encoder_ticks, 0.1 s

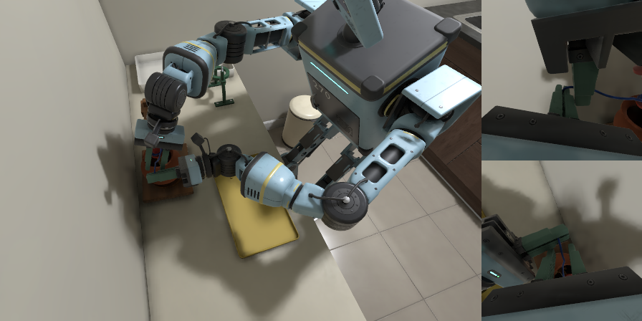R joints 127 -2 -90 40 86 -72 -29, 730 1 224, 41 15 -90, 88 -34 34, 26. L joints 104 19 -88 82 -20 -53 -117, 749 30 221, 98 -19 4, -13 -81 -58, 2. Torso joints 378. Base. Camera 716 418 765, -30 -49 -82, -88 48 3
3497,2027,1025,2498,3025,1226,1715,26,3236,2261,1042,2983,1820,1441,713,2,378,0,0,2048

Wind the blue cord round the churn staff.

3496,2033,1027,2508,3024,1231,1720,0,3236,2261,1042,2982,1820,1441,713,0,378,0,0,2048
